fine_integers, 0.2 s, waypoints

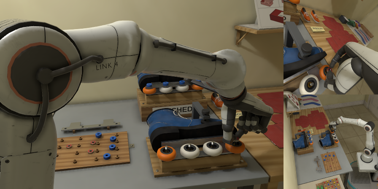R 549 -386 98, 0 -1 -100, 74 -67 1, 4, tips 25 48 155, 26 83 158, 9 64 89, -14 61 80, -31 59 73. Base. Camera -110 -239 516, 90 20 -38, 19 -98 -5
54925,-38588,9767,28666,12660,-3,439,2455,4776,15468,2593,8288,15806,926,6401,8923,-1423,6102,7957,-3093,5901,7261,0,0,0

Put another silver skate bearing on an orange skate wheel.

54974,-38632,9294,28660,12659,-9,0,2855,7476,14068,3093,5788,14206,926,6401,9023,-1423,6102,8057,-3093,5901,7361,3,-2,1
